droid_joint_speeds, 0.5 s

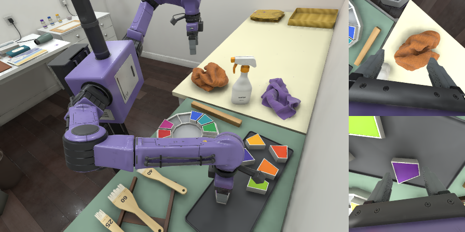R joints 123 54 44 82 85 90 -3, 558 -393 924, 0 0 -100, -10 -100 0, 67. L joints 158 48 48 111 96 111 -169, 412 218 1124, 0 0 -100, 0 100 0, 94. Torso joints 707. Base. Camera 525 -686 1534, -21 70 -69, 98 17 -12

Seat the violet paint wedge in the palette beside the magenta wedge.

[-0.09, 0.00, 0.01, 0.00, 0.01, -0.10, 0.05, 0.29, 0.00, 0.00, 0.00, 0.00, 0.00, 0.00, 0.00, 0.00, 0.000, 0.000, 0.000, 0.000]
